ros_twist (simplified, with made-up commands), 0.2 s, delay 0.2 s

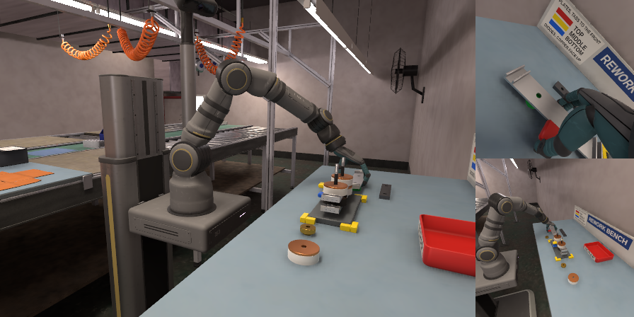R 485 267 13, 0 5 -100, 100 -3 0, 51, tips 12 8 104, 17 73 105, 3 69 105. Base. Camera 582 -698 258, -45 87 -19, 89 46 0

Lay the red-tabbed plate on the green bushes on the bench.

twist: {linear: {x: 0.000, y: 0.000, z: 0.000}, angular: {x: 0.00, y: 0.00, z: 0.00}}
gripper: {position: 0.052}
thumb: {thumb_x: -0.006, thumb_y: -0.060, thumb_z: 0.003}
index: {index_x: 0.000, index_y: 0.038, index_z: 0.000}
middle: {middle_x: 0.000, middle_y: 0.013, middle_z: 0.000}
cmd_vel: {linear: {x: 0.000, y: 0.000}, angular: {z: 0.00}}
